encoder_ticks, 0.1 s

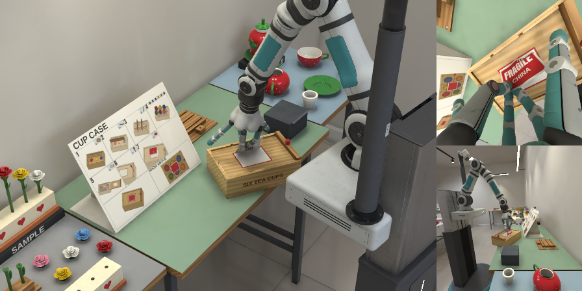R joints -1 26 127 -8 17 -150, 512 0 131, 17 -4 -98, -92 35 -17, 0, tips 0 -5 146, 100 -33 140, 6 6 147, -5 6 147, -100 -32 140. Torso joints 753. Base. Camera -714 1315 1435, 58 -57 -59, -70 -71 -1
2034,2341,3495,1958,2244,336,0,0,-5,146,100,-33,140,6,6,147,-5,6,147,-100,-32,140,753,0,0,2048

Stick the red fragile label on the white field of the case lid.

2026,2347,3511,1937,2224,371,7,0,11,135,101,-33,140,-5,-7,136,9,-10,131,-101,-32,140,753,0,0,2048
